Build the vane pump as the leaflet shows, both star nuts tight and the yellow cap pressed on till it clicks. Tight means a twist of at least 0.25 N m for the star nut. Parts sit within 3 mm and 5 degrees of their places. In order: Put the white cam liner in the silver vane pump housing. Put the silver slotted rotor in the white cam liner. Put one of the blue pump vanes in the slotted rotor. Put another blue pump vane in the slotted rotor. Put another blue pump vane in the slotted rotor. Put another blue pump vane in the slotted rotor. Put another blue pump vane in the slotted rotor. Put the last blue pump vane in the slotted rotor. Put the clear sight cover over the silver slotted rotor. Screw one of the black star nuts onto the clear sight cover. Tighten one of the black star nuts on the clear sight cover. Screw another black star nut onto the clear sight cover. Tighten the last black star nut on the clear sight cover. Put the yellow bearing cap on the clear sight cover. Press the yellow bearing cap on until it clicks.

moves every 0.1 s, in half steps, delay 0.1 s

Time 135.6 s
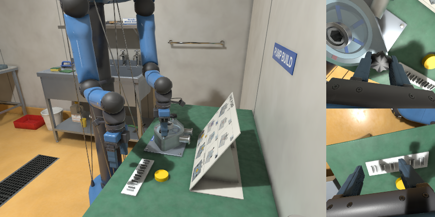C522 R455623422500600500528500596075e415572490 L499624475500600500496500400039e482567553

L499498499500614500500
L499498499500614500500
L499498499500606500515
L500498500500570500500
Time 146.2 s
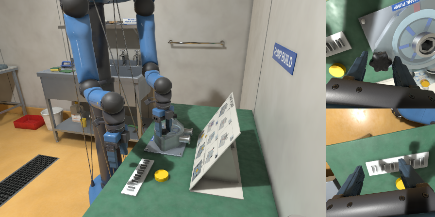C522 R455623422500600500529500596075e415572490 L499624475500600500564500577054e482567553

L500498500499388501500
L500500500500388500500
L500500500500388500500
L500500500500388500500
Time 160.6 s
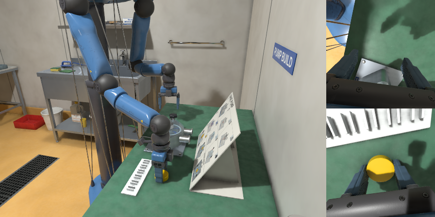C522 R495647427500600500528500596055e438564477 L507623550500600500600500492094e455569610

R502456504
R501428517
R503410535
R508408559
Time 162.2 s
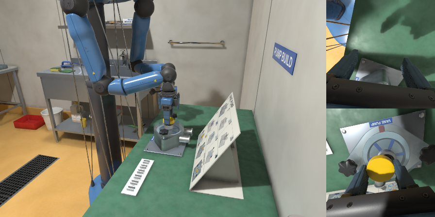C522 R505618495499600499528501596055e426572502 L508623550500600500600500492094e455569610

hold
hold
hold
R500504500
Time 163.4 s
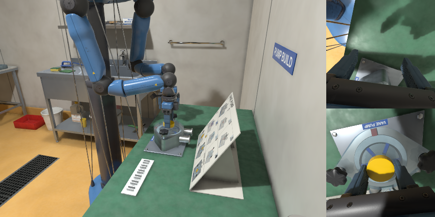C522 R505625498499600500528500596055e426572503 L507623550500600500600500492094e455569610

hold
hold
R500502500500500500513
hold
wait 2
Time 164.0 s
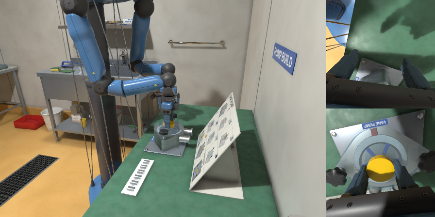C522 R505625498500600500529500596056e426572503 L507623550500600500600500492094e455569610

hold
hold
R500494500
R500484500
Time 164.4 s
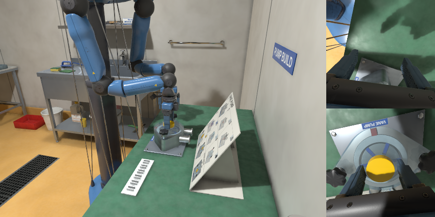C522 R505625498500600500528500596068e426572503 L508623550500600500600500492094e455569610

R500478500
R500478500
R500482500
hold
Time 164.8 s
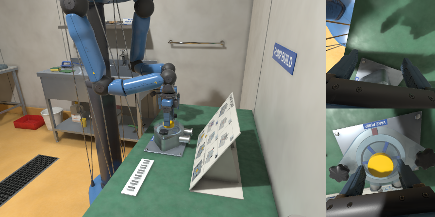C522 R505621498500600500528500596068e426572503 L507623550500600500600500492094e455569610

hold
R500500500500500500460
R500500500500500500460
R500500500500500500460
R500500500500500500460
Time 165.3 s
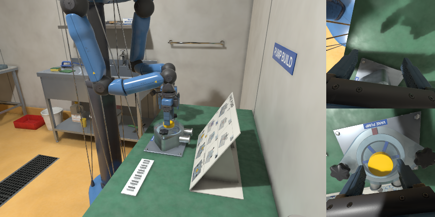C522 R505620498500600500528500596066e426572503 L507623550500600500600500492094e455569610

R500500500500500500460
R499500501500500500463
hold
hold
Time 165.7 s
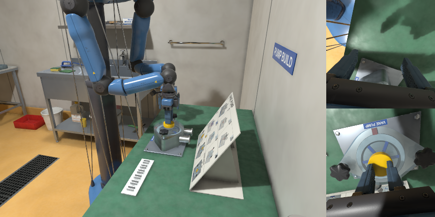C522 R505620498500600500528500596015e426572503 L507623550500600500600500492094e455569610

R500498500
hold
R500500500
R500504500
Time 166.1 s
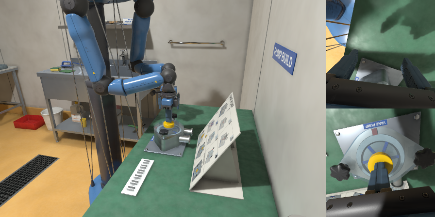C522 R505620498500600500528500596000e426572503 L507623550500600500600500492094e455569610

R500508500
R500508500
hold
R500502500
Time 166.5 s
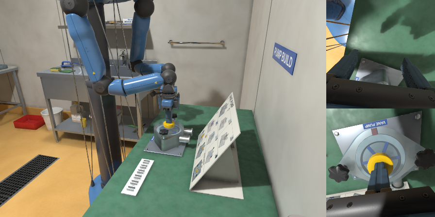C522 R505621498500600500529500596000e426572503 L507623550500600500600500492094e455569610

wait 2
R500508500
R500512500
R500516500
R499522499
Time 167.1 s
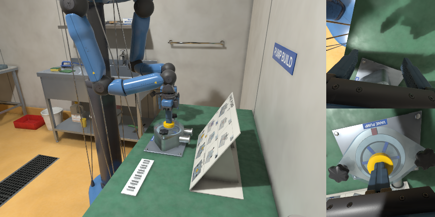C522 R505621498500600500529500596000e426572503 L507623550500600500600500492094e455569610

R499524499
R500526500
R500528500
R500530500
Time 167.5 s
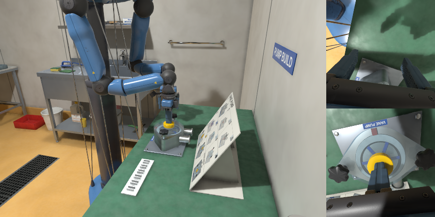C522 R505622498500600500529500596000e426571502 L507623550500600500600500492094e455568610

hold
R500532500
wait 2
R500514500
R499498499500500500540
R494484495500500500540
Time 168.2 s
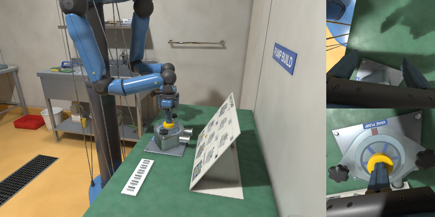C522 R505622498500600500529500596000e427572503 L507623550500600500600500492094e455569610

R484474488501500499540
R457474473501500499540
R430478457500500500540
R413484441500500500540
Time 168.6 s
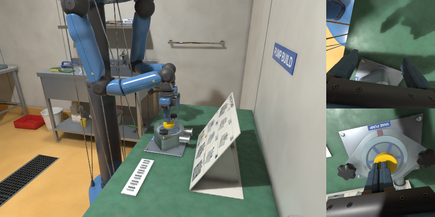C522 R501617495500600500529500596013e422572502 L508623550500600500600500492094e455569610

R401490433500500500540
R395496430499500501540
R395500431499500501538
R403506434
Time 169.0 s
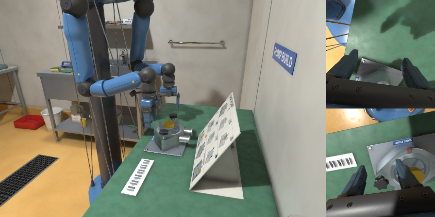C522 R480615481500600501528499596071e405574504 L507623550500600500600500492094e455569610

R413512444
R439516460
R466518474
R487512488
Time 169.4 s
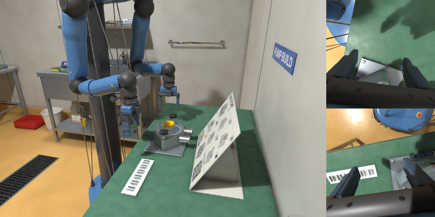C522 R461617469501600501528499596094e395573511 L507623550500600500600500492094e455569610

R497504494
hold
hold
hold
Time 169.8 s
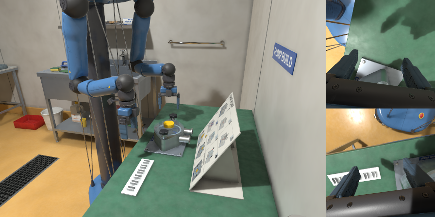C522 R459618467500600500528500596094e395572512 L508623550500600500600500492094e455569610

hold
hold
hold
hold
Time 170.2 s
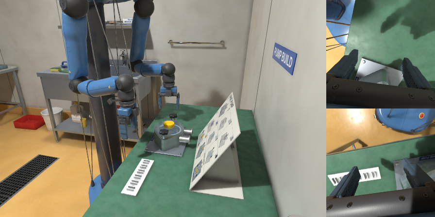C522 R459618467500600500528500596094e395572512 L507623550500600500600500492094e455569610

hold
hold
hold
hold
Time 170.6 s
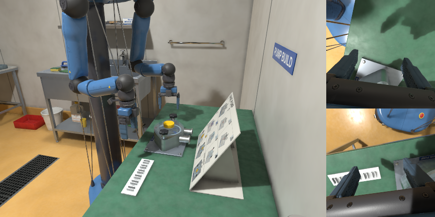C522 R459618467500600500528500596094e395572512 L507623550500600500600500492094e455569610

hold
hold
hold
hold
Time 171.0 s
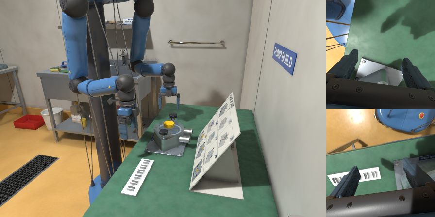C522 R459618467500600500528500596094e395572512 L507623550500600500600500492094e455569610

done
